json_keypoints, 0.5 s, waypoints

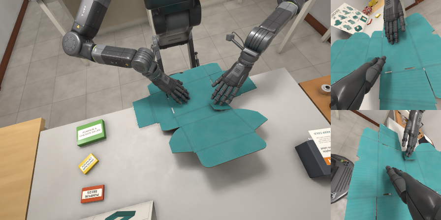R 339 -134 813, -8 -21 -98, 40 89 -22, 30, tips 55 104 74, 27 144 97, 5 154 101, -17 145 97, -39 121 88. L 393 145 828, -7 12 -99, -53 84 14, 30, tips 55 -104 74, 27 -143 97, 5 -154 102, -18 -145 97, -40 -123 86. Base. Camera 797 -138 1467, -49 -2 -87, 18 98 -12
{"right": {"points": [348.4, -108.7, 929.8, 329.4, -155.6, 818.2, 349.2, -111.5, 807.3], "thumb": [55.0, 104.3, 74.0], "index": [27.0, 143.7, 96.9], "middle": [4.5, 153.9, 101.1], "ring": [-17.3, 144.9, 97.4], "little": [-39.3, 121.2, 87.5]}, "left": {"points": [402.1, 130.8, 946.8, 380.1, 165.4, 831.3, 406.6, 123.9, 824.5], "thumb": [55.3, -103.7, 74.4], "index": [27.1, -143.1, 96.9], "middle": [5.2, -153.6, 102.0], "ring": [-17.8, -145.0, 97.4], "little": [-39.6, -122.6, 85.5]}, "base": [0.0, 0.0, 0.000]}

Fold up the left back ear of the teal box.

{"right": {"points": [351.9, -108.5, 914.3, 329.2, -156.9, 805.5, 343.0, -127.2, 794.8], "thumb": [55.8, 104.1, 74.4], "index": [26.9, 142.9, 96.4], "middle": [-1.4, 128.9, 122.0], "ring": [-17.1, 144.5, 97.5], "little": [-39.6, 123.5, 84.3]}, "left": {"points": [385.9, 148.6, 978.2, 363.5, 183.6, 862.8, 390.3, 141.6, 855.9], "thumb": [55.2, -103.7, 74.3], "index": [27.0, -142.5, 97.7], "middle": [3.9, -155.1, 99.4], "ring": [-18.1, -144.8, 97.1], "little": [-39.9, -123.5, 84.8]}, "base": [-0.3, -0.7, 0.000]}
